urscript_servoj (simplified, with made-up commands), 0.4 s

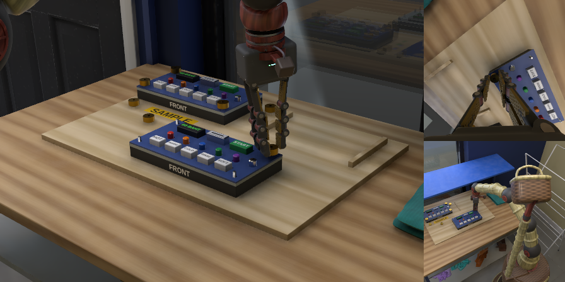R joints -23 26 24 71 -1 54 -53, 674 266 76, 8 1 -100, -97 24 -7, 22. Torso joints 51. Base. Camera -5 -603 589, 49 76 -42, 83 -55 -3
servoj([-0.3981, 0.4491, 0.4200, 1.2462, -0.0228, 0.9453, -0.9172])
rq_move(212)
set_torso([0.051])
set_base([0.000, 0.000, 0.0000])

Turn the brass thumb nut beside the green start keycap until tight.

servoj([-0.3977, 0.4492, 0.4215, 1.2437, -0.0189, 0.9470, 0.0142])
rq_move(227)
set_base([0.000, 0.000, 0.0002])
